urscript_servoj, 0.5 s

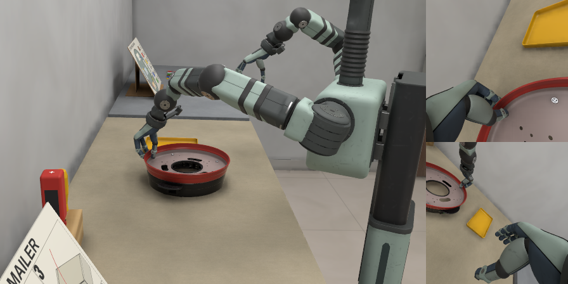R joints 151 67 69 119 80 -15 -50, 431 -287 277, 0 0 -100, 97 26 0, 70, tips 12 -2 104, 17 81 106, 3 81 105, -11 81 102. L joints 108 0 54 55 57 -12 -25, 636 61 65, -21 -2 -98, -97 -9 21, 2, tips 12 -29 105, 18 -43 105, 1 -43 104, -10 -42 103. Torso joints 678. Base. Camera -103 1272 611, 37 -87 -33, -91 -41 5
servoj([2.6440, 1.1651, 1.2073, 2.0749, 1.4015, -0.2630, -0.8737]) # right
rq_move(34) # right
set_thumb([0.012, -0.002, 0.104]) # right
set_index([0.017, 0.081, 0.106]) # right
set_middle([0.003, 0.081, 0.105]) # right
set_ring([-0.011, 0.081, 0.102]) # right
servoj([1.8815, 0.0075, 0.9354, 0.9620, 0.9947, -0.2170, -0.4284]) # left
rq_move(250) # left
set_thumb([0.012, -0.029, 0.105]) # left
set_index([0.018, -0.043, 0.105]) # left
set_middle([0.001, -0.043, 0.104]) # left
set_ring([-0.010, -0.042, 0.103]) # left
set_torso([0.678])
set_base([0.000, 0.000, 0.0000])

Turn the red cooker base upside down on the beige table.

set_thumb([0.013, -0.002, 0.104]) # right
set_index([0.017, 0.081, 0.105]) # right
set_middle([0.004, 0.082, 0.105]) # right
servoj([1.8822, 0.0059, 0.9350, 0.9602, 0.9962, -0.2193, -0.4290]) # left
rq_move(158) # left
set_thumb([0.013, -0.016, 0.104]) # left
set_index([0.017, -0.062, 0.104]) # left
set_middle([0.002, -0.061, 0.105]) # left
set_ring([-0.010, -0.060, 0.102]) # left
